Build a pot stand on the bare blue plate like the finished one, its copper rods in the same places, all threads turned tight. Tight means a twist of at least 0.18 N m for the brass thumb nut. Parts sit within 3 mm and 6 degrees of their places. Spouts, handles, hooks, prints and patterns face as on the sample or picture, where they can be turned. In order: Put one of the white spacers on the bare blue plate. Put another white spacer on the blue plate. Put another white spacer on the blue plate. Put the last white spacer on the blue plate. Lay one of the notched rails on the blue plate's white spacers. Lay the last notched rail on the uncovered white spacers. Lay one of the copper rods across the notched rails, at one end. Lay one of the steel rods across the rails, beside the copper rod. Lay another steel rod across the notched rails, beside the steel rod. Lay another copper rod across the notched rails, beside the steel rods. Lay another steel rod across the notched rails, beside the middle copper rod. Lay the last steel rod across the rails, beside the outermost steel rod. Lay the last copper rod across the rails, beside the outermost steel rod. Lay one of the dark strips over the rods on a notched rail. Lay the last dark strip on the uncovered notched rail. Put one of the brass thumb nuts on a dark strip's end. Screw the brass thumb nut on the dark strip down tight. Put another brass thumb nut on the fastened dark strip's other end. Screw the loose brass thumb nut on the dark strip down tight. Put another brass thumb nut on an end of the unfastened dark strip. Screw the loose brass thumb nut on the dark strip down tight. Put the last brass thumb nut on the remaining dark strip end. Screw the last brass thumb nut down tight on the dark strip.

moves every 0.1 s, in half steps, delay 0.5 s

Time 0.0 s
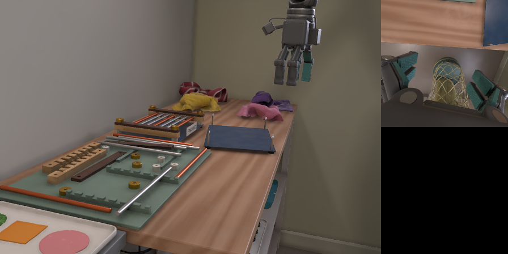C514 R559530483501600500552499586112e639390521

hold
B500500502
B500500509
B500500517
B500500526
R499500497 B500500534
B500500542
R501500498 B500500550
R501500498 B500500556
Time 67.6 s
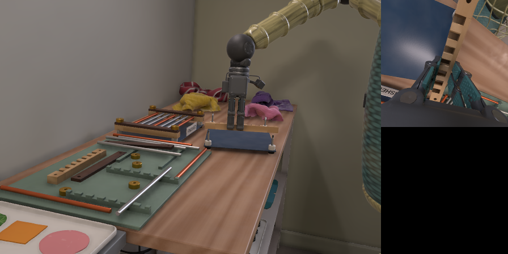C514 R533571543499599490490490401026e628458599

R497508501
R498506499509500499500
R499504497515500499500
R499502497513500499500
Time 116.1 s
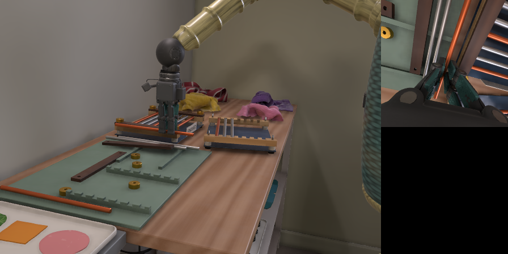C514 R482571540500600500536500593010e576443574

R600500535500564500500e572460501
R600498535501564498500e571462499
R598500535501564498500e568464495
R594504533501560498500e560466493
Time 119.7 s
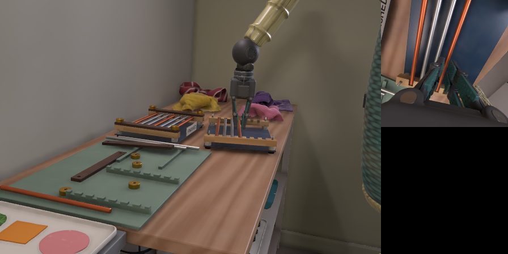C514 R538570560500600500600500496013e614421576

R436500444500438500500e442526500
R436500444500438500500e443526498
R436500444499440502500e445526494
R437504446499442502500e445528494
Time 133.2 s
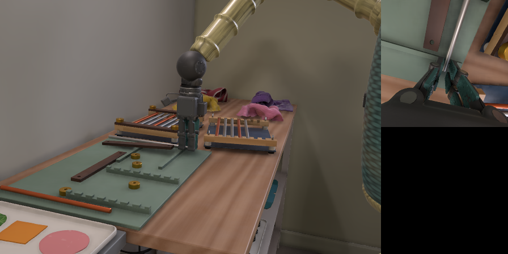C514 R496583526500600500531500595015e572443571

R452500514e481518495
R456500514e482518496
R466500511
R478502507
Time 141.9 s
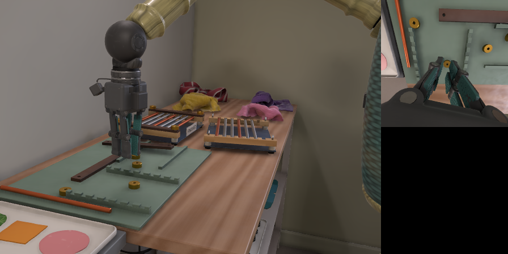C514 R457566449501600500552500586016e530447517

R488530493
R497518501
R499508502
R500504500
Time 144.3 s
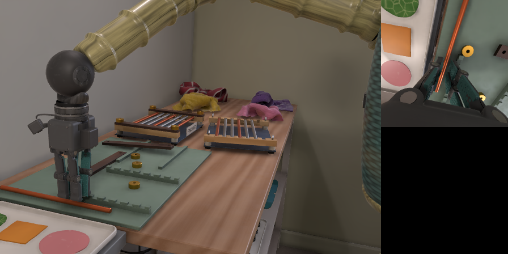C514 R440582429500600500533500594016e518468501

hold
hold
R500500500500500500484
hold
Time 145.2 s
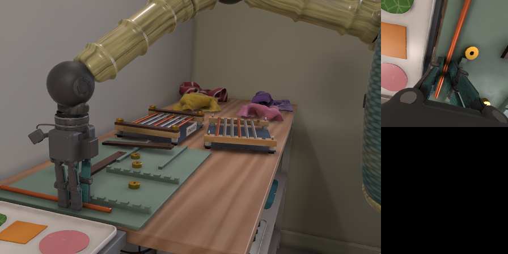C514 R440586429500600500533500594010e517470500

R507426505e517454513
R520424520500506500500e525446531
R541438545500514500500e535436549
R560460567500520500500e543434563
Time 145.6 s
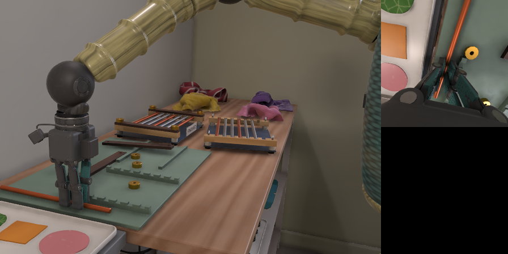C514 R440584429500600500533500594010e518468500

R574480581500524500500e548438571
R581492586500526500500e552444573
R584498589500526500500e555446570
R584498589501526498500e557450564
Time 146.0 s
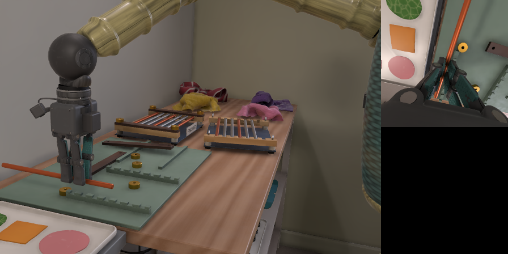C514 R443570432500600500536500593010e523456507

R582498590501526498500e559454560
R582500590501526498500e561456559
R583500591501526498500e564456556
R583498591500526500500e566458552
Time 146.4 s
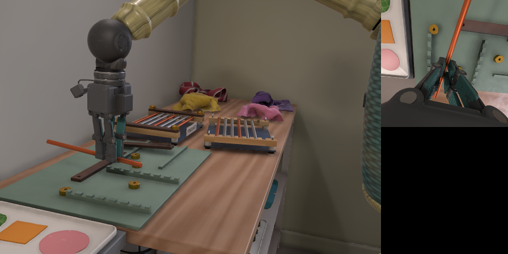C514 R459566450499600500552501585010e535443523

R584498589502526501500e568460551
R582500588503526499500e569464549
R582500588501526498500e571468546
R582498590501528498500e575468545
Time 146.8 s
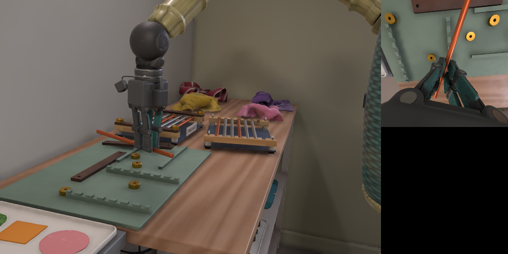C514 R477566470500600500568501573010e548433536

R584498589501528498500e578472544
R584500589503526499500e578474542
R582500588503526499500e582476539
R582498590503526499500e584478538
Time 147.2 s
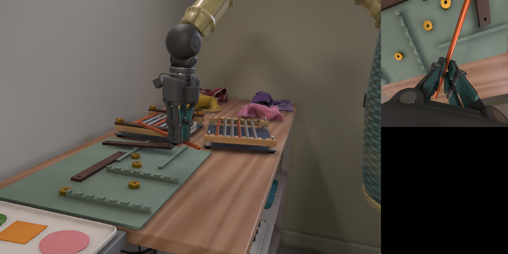C514 R495566489499600500581501558010e564425548

R583498591503526499500e588482539
R584498589501526498500e591484536
R584500589501526498500e593488532
R582500590503526499500e595492531
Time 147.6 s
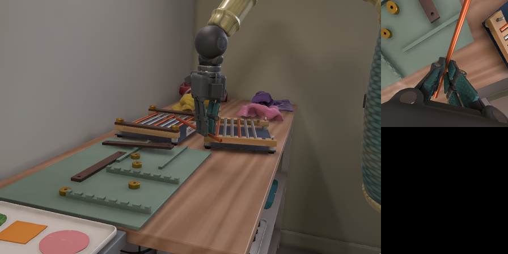C514 R512566509500600499591501541010e582419558

R582500590503526499500e596494528
R580500588503526499500e596496523
R579502585503526499500e593500520
R570510575503522499500e573504517
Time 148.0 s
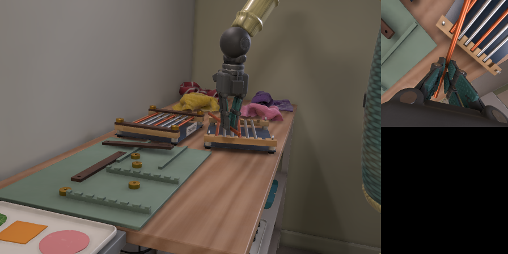C514 R530566529500600499598501522010e602417567

R553518558503516499500e543506512
R532522540503512499500e515504506
R514518520e496504500
R504512506e487502500
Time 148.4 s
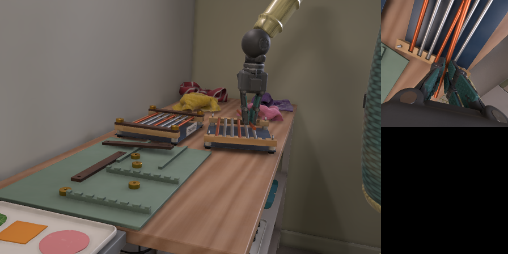C514 R548566548499600499600501502010e625417574

R502506501e488500498
Re494498498
hold
hold
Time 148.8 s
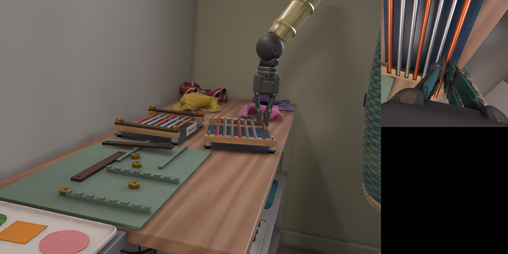C514 R558570559499600499600501490010e631419577

R498510499
R499520497
R499522497
R499518497e480508501
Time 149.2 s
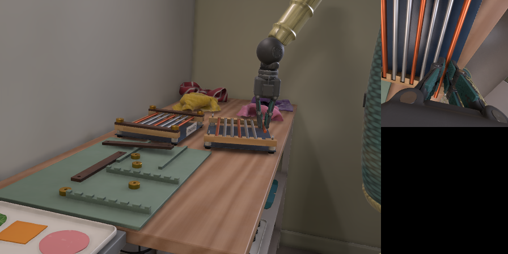C514 R558572560500600500600500490010e630419577

R501516498e484508503
R502514501e484508503
R500510500e487504500
Re491502496
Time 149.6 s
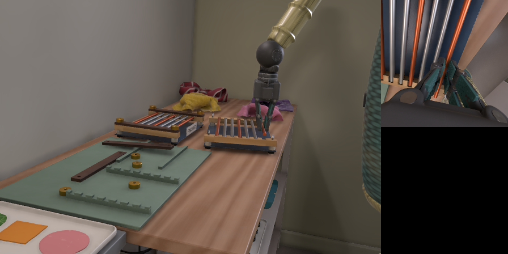C514 R558576560500600499600500490010e626420577

R501500498
hold
hold
hold
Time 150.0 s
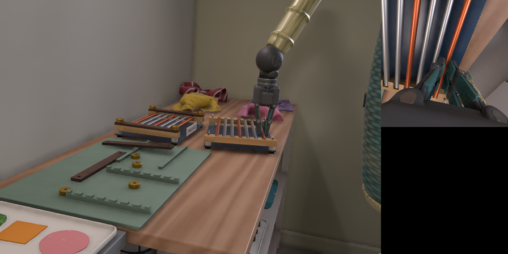C514 R558579560500600499600500490010e623422578

hold
hold
R499498497
hold
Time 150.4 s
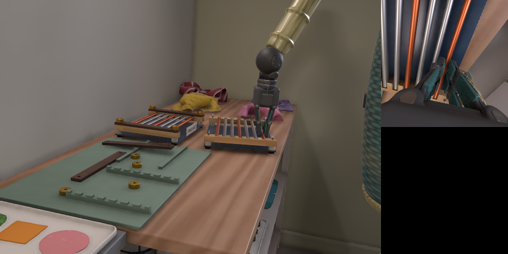C514 R558579560500600500600500490010e623422578

hold
hold
R501500498500500500510
R500500500500500500503
R500488500
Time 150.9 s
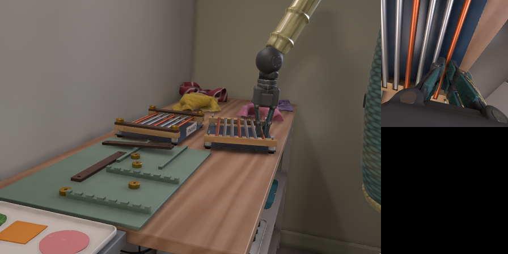C514 R558579559500600500600500490010e623422578

R498470499e527490495
R489454494500496500500e533486493
R471444487500488500500e524488492
R439450479500478500524e493496495
R412470472501466498500e452510501
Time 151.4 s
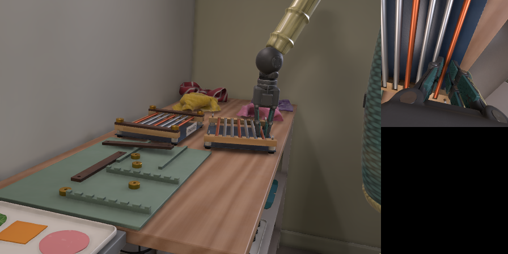C514 R558579560500600500600500490013e623421578

R395488467501458498500e424520504
R388496462500454500500e414526502
R388500462499454502500e413530499
R388500462499454502500e413532498
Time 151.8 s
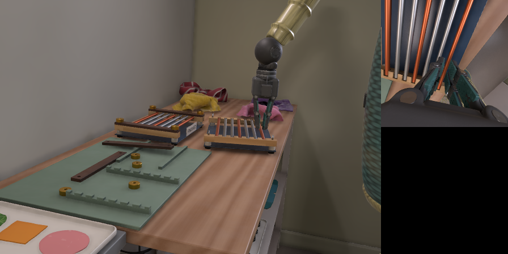C514 R554569558499600500600501497013e627419576

R386500462499454502500e414534496
R385500464499454502500e415536492
R387502464499454502500e417538488
R386500462499454502500e418540486
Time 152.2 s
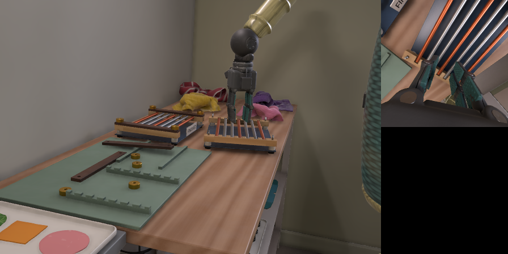C514 R531566550501600501596499529037e609424576

R386500462499454502500e419542483
R385502464499454502500e419544478
R389504465499454502500e421546477
R393508466501456503500e422550473
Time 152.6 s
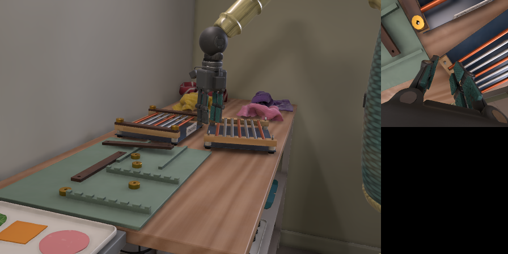C514 R506566542501600500580499560037e589432574

R409518470501462503500
R433528479501472503500
R459530489501484503500
R482524496499492502500
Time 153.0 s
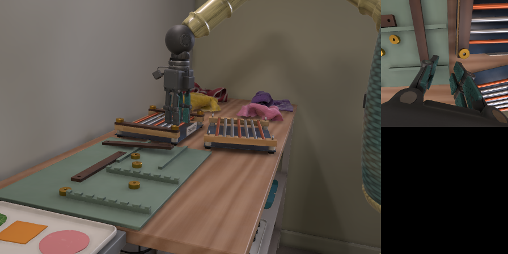C514 R481566533501600500555500584037e571441569

R496514500
R500508500
hold
hold
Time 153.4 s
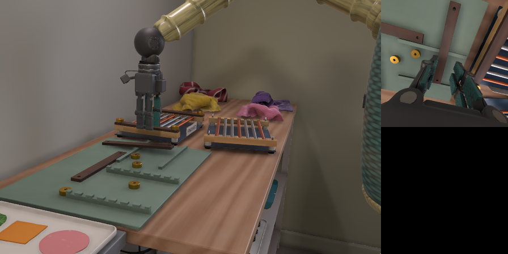C514 R464570527501600500532500595037e559450564

hold
hold
hold
R500512500500500496500
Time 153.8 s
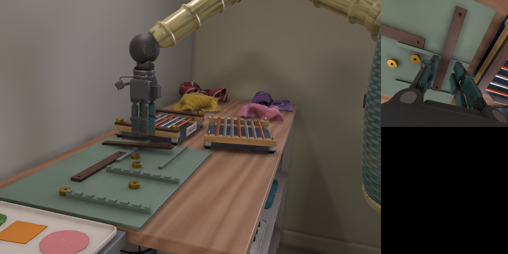C514 R462573527500600500530500595037e558452564

R501524498497500490500
R501536498497500490500e483536504
R498538499498500493500e484534503
R500530500
R501518498
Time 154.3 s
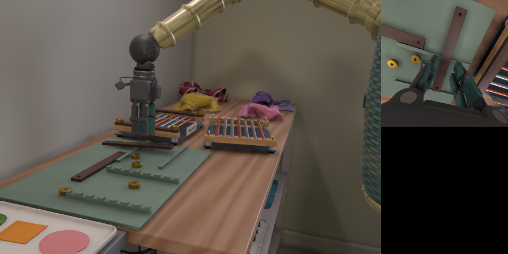C514 R462574527501600500530500595037e557453563

R501508498
R500504500
hold
hold
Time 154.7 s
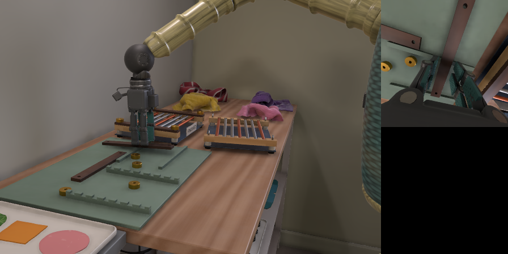C514 R462582527507600498530500595037e553459563

hold
R501500498500500500479
R500500500
hold
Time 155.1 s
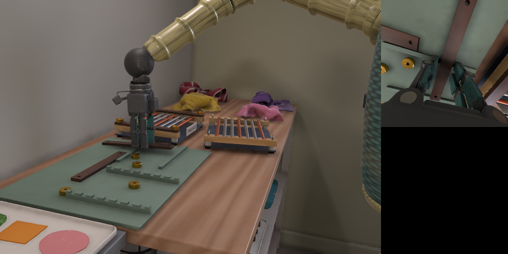C514 R462583527507600498530500595037e553460563

hold
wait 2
R501488498
R501466498
R504446500501500503500
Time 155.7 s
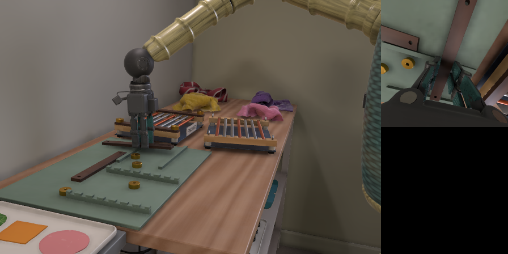C514 R462583527507600498530500595026e553460563

R513434500502500507500e536456511
R537436503503498510500e552448520
R570450507502494507500e570446528
R595470510500492504500e578454536
R607486510500492500500e580464538
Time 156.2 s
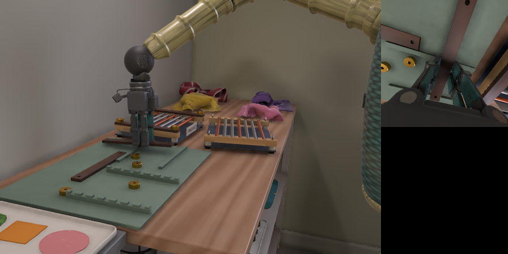C514 R462578527506600498530500595026e555455563

R611496512501492498500e580472538
R613500512501492498500e580478536
R615502511499492497500e583480535
R615500511499492497500e586484532
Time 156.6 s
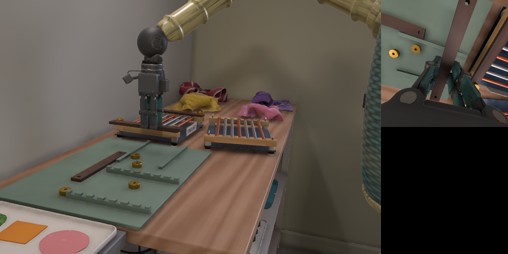C514 R474566528500600500527500596026e570444569

R614500510501492498500e589486531
R615502511501492498500e591490530
R611502512499492497500e590494527
R607504510499492497500e588500527
